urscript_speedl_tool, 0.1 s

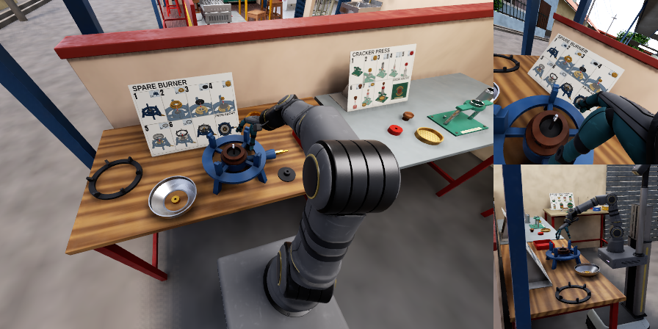R -6 458 501, -33 94 -11, -47 -7 88, 81, tips 12 -10 103, 18 89 104, 3 90 105. Base. Camera 1456, 0 77 64, 100 0 0

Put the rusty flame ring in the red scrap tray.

speedl(in_tool([0.035, 0.043, 0.056, 0.22, -0.45, -0.54]), a=5)
rq_move(0)
set_thumb([0.000, 0.000, 0.000])
set_index([0.000, 0.000, 0.000])
set_middle([0.000, 0.000, 0.000])
set_base([0.000, 0.000, 0.00])
